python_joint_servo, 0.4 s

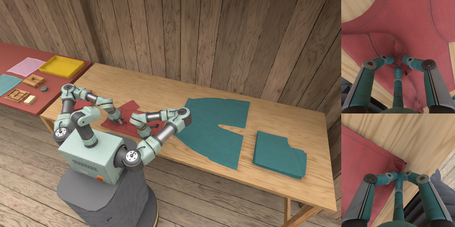R joints 97 29 -101 141 -135 114 74, 347 -139 28, 18 -16 -97, -98 -1 -18, 0, tips 0 -10 143, 6 3 141, -5 5 141. L joints 94 38 -96 134 -138 105 63, 414 139 36, 26 0 -97, 97 0 26, 23, tips 0 20 147, 16 -9 147, -17 -10 147. Torso joints 243. Base. Camera -402 -613 1226, 62 26 -74, 35 -93 -3
right.servo_j([1.697, 0.508, -1.755, 2.455, -2.361, 1.986, 1.299])
right.gripper.move(0.000)
right.move_thumb(0.000, -0.010, 0.143)
right.move_index(0.006, 0.003, 0.141)
right.move_middle(-0.005, 0.005, 0.141)
left.servo_j([1.648, 0.661, -1.673, 2.333, -2.407, 1.839, 1.102])
left.gripper.move(0.023)
left.move_thumb(0.000, 0.020, 0.147)
left.move_index(0.016, -0.009, 0.147)
left.move_middle(-0.017, -0.010, 0.147)
torso.move(0.243)
base.move(0.000, 0.000, 0.000)

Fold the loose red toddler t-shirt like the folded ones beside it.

right.servo_j([1.693, 0.530, -1.739, 2.435, -2.334, 1.966, 1.267])
right.gripper.move(0.016)
right.move_thumb(0.000, 0.009, 0.131)
right.move_index(-0.017, -0.010, 0.122)
right.move_middle(0.017, -0.010, 0.122)
left.servo_j([1.646, 0.660, -1.674, 2.328, -2.409, 1.836, 1.098])
left.gripper.move(0.005)
left.move_thumb(0.000, -0.009, 0.131)
left.move_index(-0.017, 0.010, 0.122)
left.move_middle(0.016, 0.010, 0.123)
